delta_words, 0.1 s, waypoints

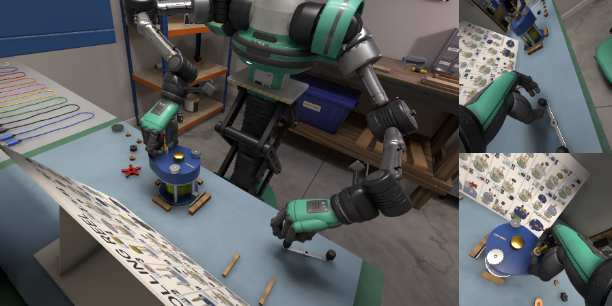R -125 395 490, 8 99 -8, -57 -2 -82, 7, tips 17 30 107, 18 61 108, 7 43 74, -10 40 66, -22 39 60. L 202 456 313, -2 100 -2, 97 2 -25, 32, tips 15 -23 124, 24 -70 125, 6 -70 125, -10 -40 66, -21 -39 60. Base. Camera 525, 8 60 79, 99 -12 0

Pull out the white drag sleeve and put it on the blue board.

R up 1 close 3t500502500i500499500m500500500r500500500l500500500 L right 0 close 1t500500500i500501500m500499500r500500499l500500500 B500500500
